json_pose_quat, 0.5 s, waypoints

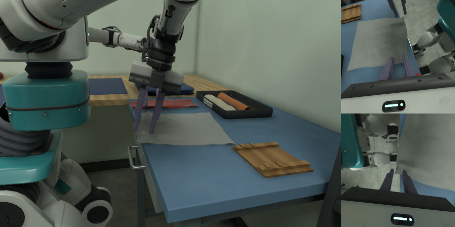R 275 -158 862, -22 7 -97, 95 -19 -23, 31. L 351 63 862, -10 -60 -79, -99 17 0, 32. Base. Camera 163 -715 1087, 30 90 -31, 95 -31 3
{"right": {"position": [0.275, -0.158, 0.862], "rotation": [0.096, -0.769, -0.629, 0.064], "gripper": 0.031}, "left": {"position": [0.351, 0.063, 0.862], "rotation": [0.246, 0.609, -0.725, 0.210], "gripper": 0.032}, "base": [0.000, 0.000, 0.000]}

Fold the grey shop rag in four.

{"right": {"position": [0.324, -0.176, 0.906], "rotation": [0.090, -0.771, -0.631, -0.007], "gripper": 0.041}, "left": {"position": [0.384, 0.056, 0.904], "rotation": [0.161, 0.624, -0.753, 0.134], "gripper": 0.042}}
